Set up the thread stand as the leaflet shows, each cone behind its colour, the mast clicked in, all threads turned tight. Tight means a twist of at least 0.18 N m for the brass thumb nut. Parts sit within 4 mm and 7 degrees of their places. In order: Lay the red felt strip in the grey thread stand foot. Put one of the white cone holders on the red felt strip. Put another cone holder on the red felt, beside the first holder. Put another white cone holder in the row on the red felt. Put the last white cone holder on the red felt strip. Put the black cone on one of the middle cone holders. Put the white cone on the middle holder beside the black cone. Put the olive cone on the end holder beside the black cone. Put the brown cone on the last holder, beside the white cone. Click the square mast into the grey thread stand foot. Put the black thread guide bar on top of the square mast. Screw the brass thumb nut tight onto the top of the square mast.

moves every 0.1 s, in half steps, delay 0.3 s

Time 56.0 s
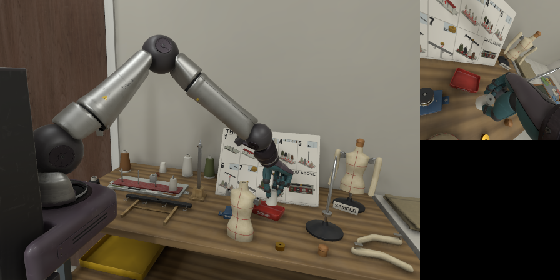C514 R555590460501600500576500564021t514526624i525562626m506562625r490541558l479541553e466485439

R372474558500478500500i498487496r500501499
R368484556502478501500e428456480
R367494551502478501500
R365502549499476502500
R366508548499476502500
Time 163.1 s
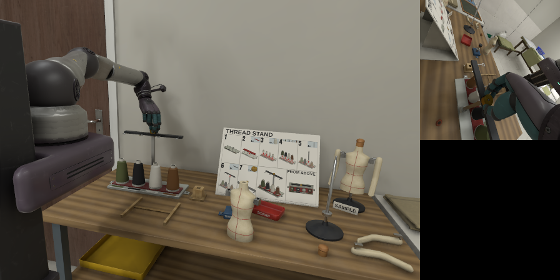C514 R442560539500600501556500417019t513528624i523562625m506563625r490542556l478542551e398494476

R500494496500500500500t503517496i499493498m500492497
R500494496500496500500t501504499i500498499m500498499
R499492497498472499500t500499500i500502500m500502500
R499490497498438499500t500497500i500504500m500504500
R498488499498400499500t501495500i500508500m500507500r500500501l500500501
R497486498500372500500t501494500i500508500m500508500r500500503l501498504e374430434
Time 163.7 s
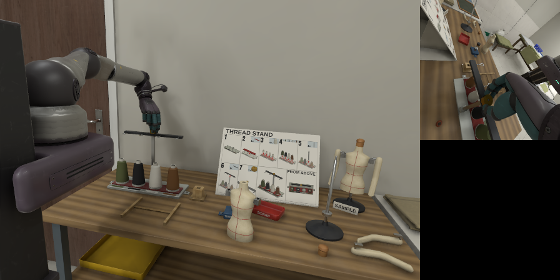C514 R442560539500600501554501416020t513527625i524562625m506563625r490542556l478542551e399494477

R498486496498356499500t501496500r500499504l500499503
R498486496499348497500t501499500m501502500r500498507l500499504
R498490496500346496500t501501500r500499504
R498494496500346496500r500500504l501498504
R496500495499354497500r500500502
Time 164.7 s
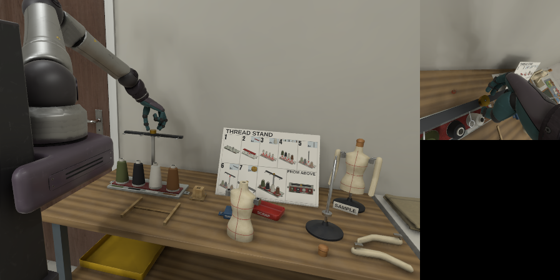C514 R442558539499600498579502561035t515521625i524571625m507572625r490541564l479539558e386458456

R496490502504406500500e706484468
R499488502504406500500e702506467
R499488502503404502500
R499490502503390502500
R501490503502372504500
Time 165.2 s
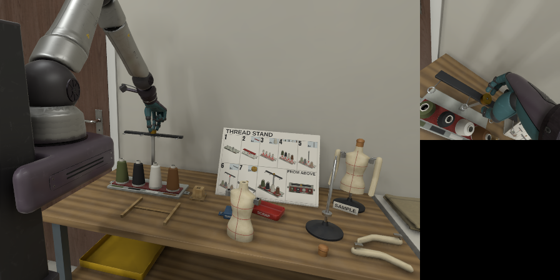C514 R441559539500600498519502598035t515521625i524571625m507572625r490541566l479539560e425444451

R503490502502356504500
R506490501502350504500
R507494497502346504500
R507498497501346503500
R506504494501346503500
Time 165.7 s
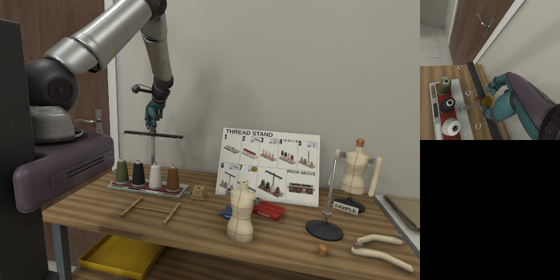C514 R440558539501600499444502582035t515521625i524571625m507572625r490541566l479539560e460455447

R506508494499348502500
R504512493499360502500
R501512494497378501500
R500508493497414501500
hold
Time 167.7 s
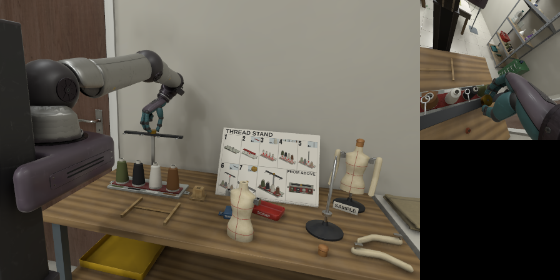C514 R441560539500600500417500444023t515525624i524563625m507564626r490541566l479539560e452494472

R499498497502650501500t502523493i498488496m499487495
R501498498502652501500t502523493i498487496m500487495r500500497l501501497e513374412
R501498498502654501500r500500497
R501498498502652501500t502523492l500500498
R502500497501650498500t503524492i497489496r499500497l500500498
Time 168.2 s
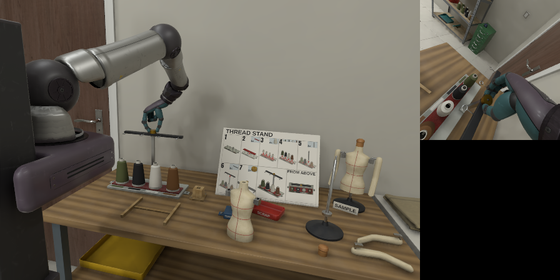C514 R441560539501600499402501521019t515528624i524562625m506562625r490541564l479539557e468474456

R502500497501634498500
R503498495503616499500r500500497l500501498
R503498495503600499500
R503498495501592498500e305476532
R502498497501590498500m499486494r500501498l500501498
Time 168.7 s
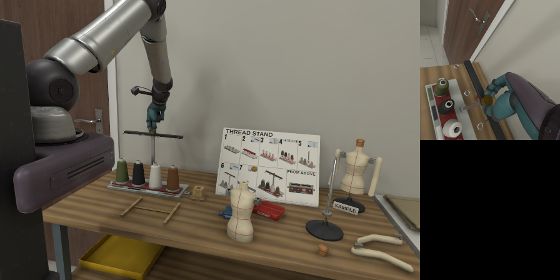C514 R441560540500600498468501595019t514527624i524561625m507562625r490541560l479540554e454451447

R502498497499588497500e288524531
R502498497499590497500
R502498497499596497500i497487495r499501499
R502496497499606497500
R501496498499618497500
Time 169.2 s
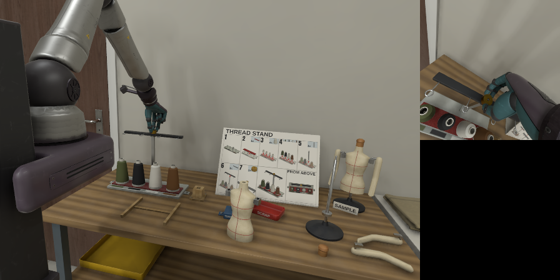C514 R442560539499600500534501594019t515528624i524562625m507563625r490541557l478541551e416445453

R501496498498632496500
R499496497498642496500
R499496497498648496500t500524492i498488496m499489495r500501500
R498496496498650496500
R498496496498652496500
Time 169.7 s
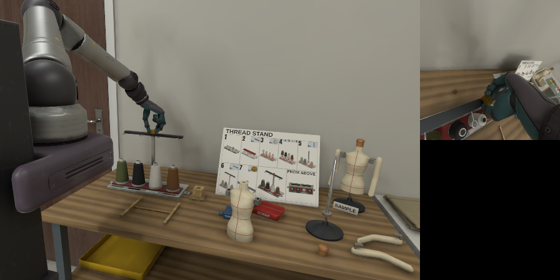C514 R442560539498600500589502545019t517527624i524561625m507561625r490542556l478541551e379466458

R499496495497642498500
R499496495496628500500
R497496493496596500500
hold
R499496495497524501500t506524492i498490496m499486494
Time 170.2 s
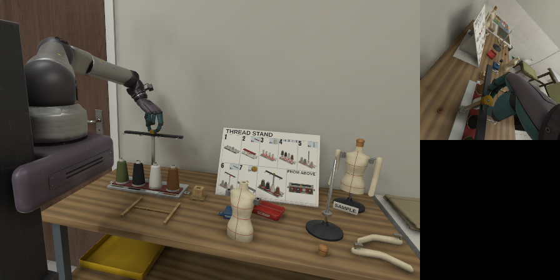C514 R442560540500600502584501446019t513527624i524560625m506562625r490543556l478541551e384490471

hold
hold
hold
hold
hold
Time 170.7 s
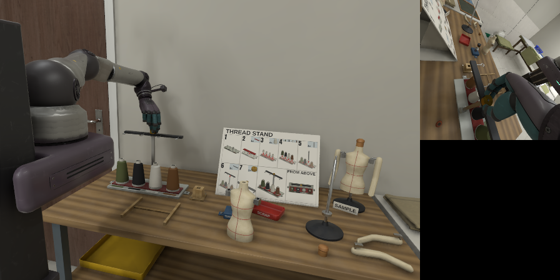C514 R442560539500600500555500416019t514527624i523561625m506562625r490543556l478541551e399496477

R499494497
hold
hold
R500494496500502500500t501517495i499492497m500491496
R500492496500498500500t500505499i500497499m500497499
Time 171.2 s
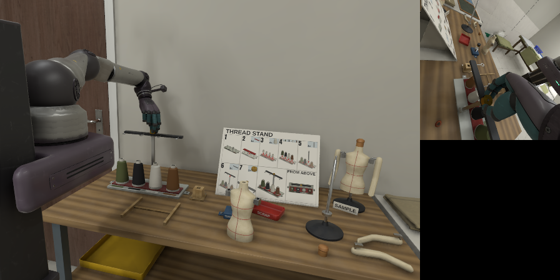C514 R442560539500600500555500417019t515527624i523561625m505562625r490543556l478541551e399496477

R500490496500474500500t500499500i500501500m500501500
R501488498500440500500t500497500i500503500m500503500
R501488498502402501500t500495500i499506500m500506500
R501488498500374500500t500493500i499510500m500509499r500498504l501498503
R502488497501356498500t500497500i500507500m501508499r500499504l501498505e381418422
R502488497499350497500m501504500r500498507l500499504
R501492494499348497500l500500502
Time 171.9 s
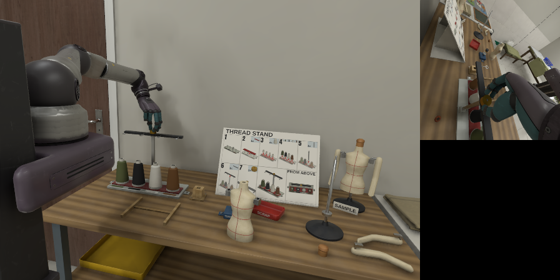C514 R442558539499600500574501433026t515524624i524565625m505566626r490543556l478541551e390491473

R501496494501348498500r500499505l500500502
R501500494501356498500r500500502
R499502495502364497500r500500502
R499500495504378498500l500500502
R497496498504390498500
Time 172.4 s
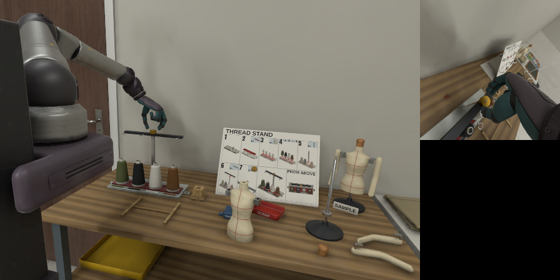C514 R442557540498600499596502527036t515521624i524572625m506572625r490540564l478540556e376471459

R498492499504400500500e709422472
R497490501504406500500l501500501e712452469
R500490500503408502500l501500501e711478468
R500490500503408502500e700502466
R502490501503406502500e685524469
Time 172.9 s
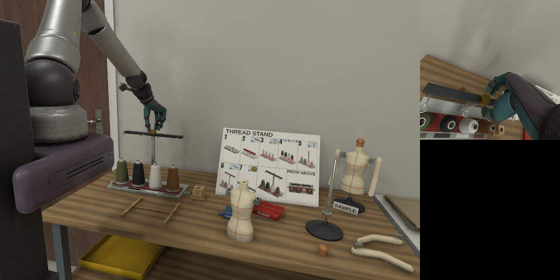C514 R442558539500600498543502590036t515521624i524572625m506572625r490540566l478539558e407447453

R500492500503392502500
R500492500502374504500
R503492499502360504500
R505492499502352504500
R507496497502348504500
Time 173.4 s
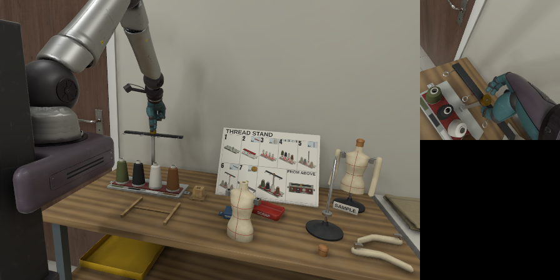C514 R441558539501600498479502598036t515521624i524572625m506572625r490540566l479539559e444446448

R508498495501348503500
R506504494500348504500
R506508494498348503500
R504512493496358502500
R502514492497374501500
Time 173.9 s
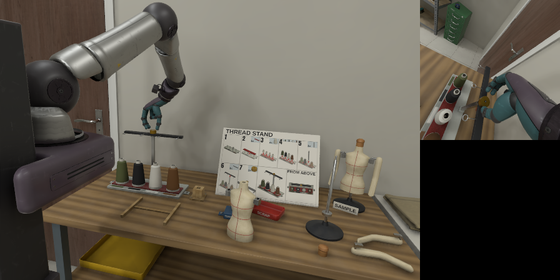C514 R441557540501600500406501534035t515521624i524572625m506572625r490540566l479539559e465467453

R501510491497412501500
R501504491497450501500
hold
R501500494
hold
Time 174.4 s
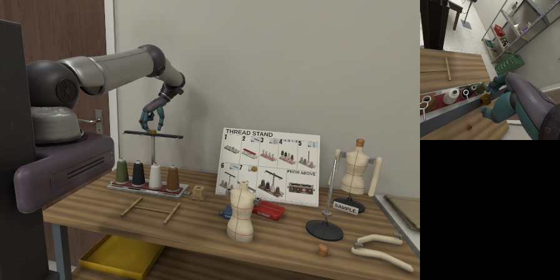C514 R441559540500600501416500446035t515521624i524572625m506572625r490540566l479539559e452492471

hold
hold
hold
hold
R500500496
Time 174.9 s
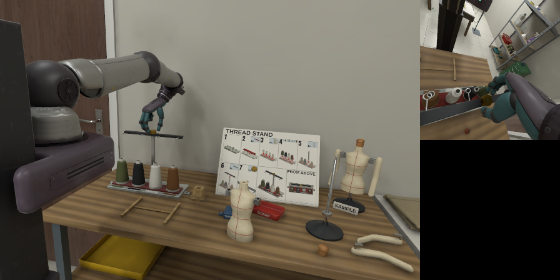C514 R442559539500600500421500438035t515521624i524572625m506572625r490540566l479539559e449495473

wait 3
R501498498t500504500i500495500m500495500
R501498498500502500500
R499500497500504500500t500504500m500495500
Rt500504500i500495500m500495500
R500498496501504498500m500495500
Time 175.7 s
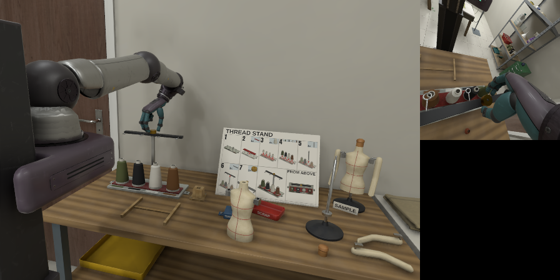C514 R442559539500600500421500438032t515523624i524570625m506570625r490540566l479539559e449495473

R500498496501510498500t500503500i500495500m500495500
R500498496500532500500t500498500i500495500m500499500
R502498497502560501500t500505499i500498499m500497498
R501498498502596501500t501515496i499495498m500494497r500500498l500500498
R501498498502624501500t502523493i498492497m499490496r500500497e580390417
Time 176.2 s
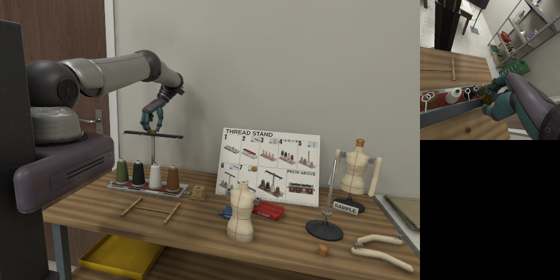C514 R441560539500600500419500442022t515526624i524564626m506564626r490540566l479539559e450494473

R499496497502642501500t503524492i498489496m499488495l501500497
R499496497502650501500t502519494i498491497m499490496r500500497
R499496497502652501500r500500497l501501498
R501498498502652501500t502521493i498490497m500490496l500500498
R501498498502652501500t503523493r500500497l500500498
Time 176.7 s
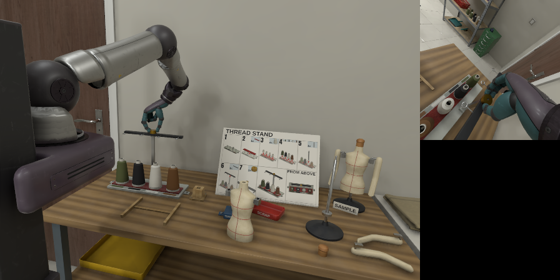C514 R442560539501600500401501511019t515528624i524563625m506563625r490540563l479539557e463477460

R501498498502648501500l500500498
R501498498503634499500r500501497l500501498
R501498498503618499500
R503498499501604498500
R503498499501594498500i498489496m500489495r500501498l500501498e297480534
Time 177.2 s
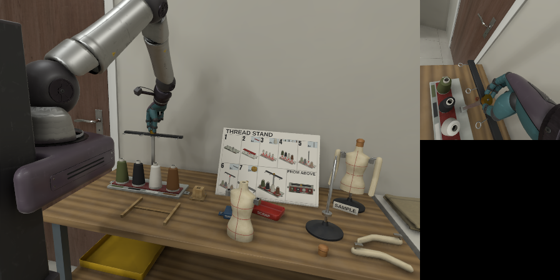C514 R441560539500600499459501591019t515528624i524563625m506563625r490540559l479540554e458454448

R501498498501590498500e288504534
R501498498501588498500e286530530
R503498499499590497500t501521493m500489496r499502499e281558527
R503498499499598497500
R503496499499606495500
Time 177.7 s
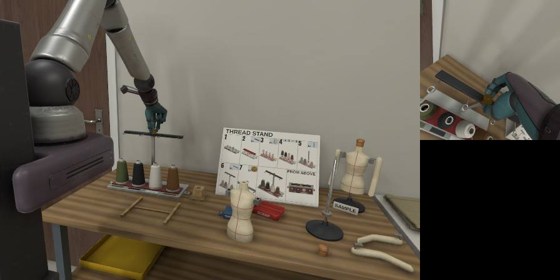C514 R442560539498600499529501596019t516529624i524563625m506563625r490541556l478541551e423445452

R501494498499620495500
R500494500499632495500
R500494500499642495500
R501496498498648496500
R499496497498650496500t501524492i499491497m500491496
